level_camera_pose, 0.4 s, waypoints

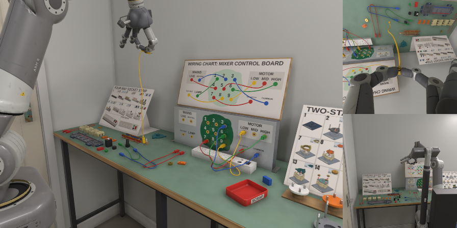R -113 -58 1011, 11 91 41, -72 -21 66, 4, tips 0 -16 158, 30 126 156, 0 12 160, -30 126 155. Base. Camera 416, 0 22 98, 100 1 0
R472486503511591541428479566004t500500500i500500500m500500500r500500500 B500500500

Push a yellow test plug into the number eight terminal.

R472485503511591541428479566000t500513491m500479486r500499501
